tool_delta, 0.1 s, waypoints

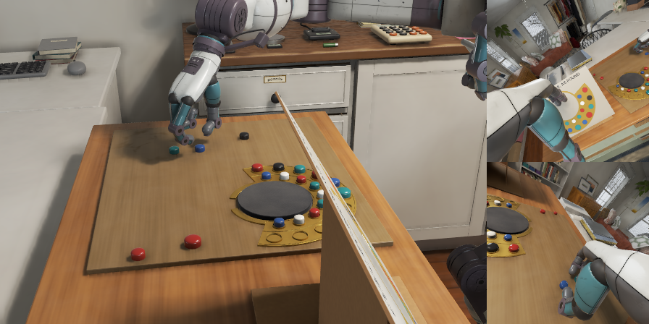R -102 446 1059, 0 100 -1, -61 0 -80, 18, tips 24 31 133, 25 85 135, 9 54 93. L 283 158 525, 0 100 0, 99 0 13, 119, tips 21 14 152, 30 -130 154, 6 -130 154. Base. Camera 479, -1 43 90, 100 2 0

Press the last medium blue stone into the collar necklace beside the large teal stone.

R500500501500500500499t500499500i500500500m500500500 L500500500 B500500500
